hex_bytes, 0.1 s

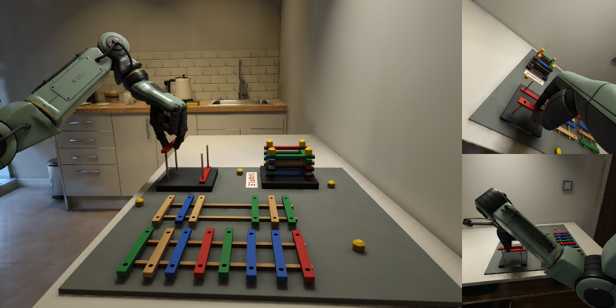R -162 168 738, 0 100 -1, 99 0 -14, 0, tips 19 43 148, 22 70 150, 8 54 76, -13 52 68. Base. Camera 284, 0 26 96, 100 2 0

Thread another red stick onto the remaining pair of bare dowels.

7FA7FF822800800800FFF800800800800800800800800800800800800800800800
